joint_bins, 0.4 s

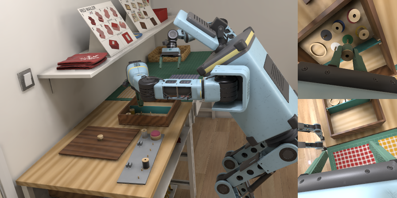R joints -14 125 48 93 145 -71 -72, 529 -278 212, -2 56 -83, 100 4 0, 110. L joints 124 13 -85 71 -91 95 -72, 598 54 102, 0 0 -100, 76 -65 0, 28. Torso joints 306. Base. Camera -147 1464 749, 41 -83 -37, -91 -40 -11

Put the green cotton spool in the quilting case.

128 128 128 128 128 128 128 255 122 128 125 128 124 122 128 52 128 128 128 128
